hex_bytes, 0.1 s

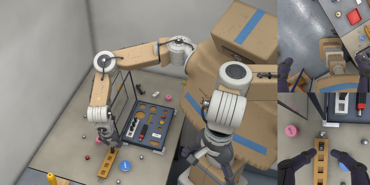R -137 1192 834, 8 97 22, 95 -1 -31, 28, tips 0 -23 146, 0 22 146. L 165 694 402, -2 100 -1, -66 0 75, 126, tips 0 75 146, 0 -74 147. Base. Camera 1275, -1 71 70, 100 1 0

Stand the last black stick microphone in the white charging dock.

8017F4811800800800C6A8008008008008008008017FB801800800800000800800800800800800800800800
